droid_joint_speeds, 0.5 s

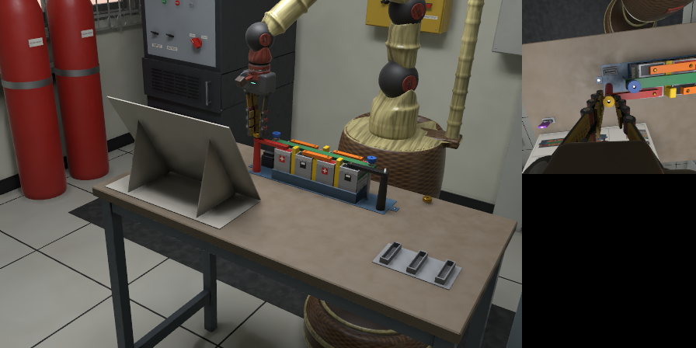R joints 39 0 30 99 0 50 151, 431 -316 142, -1 0 -100, 17 98 0, 22. Torso joints 186. Base. Camera 1799 413 713, -80 -42 -42, -47 88 2

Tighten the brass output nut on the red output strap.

[0.00, 0.00, 0.00, 0.00, 0.00, 0.01, 0.46, 0.74, 0.000, 0.000, 0.000, 0.000]
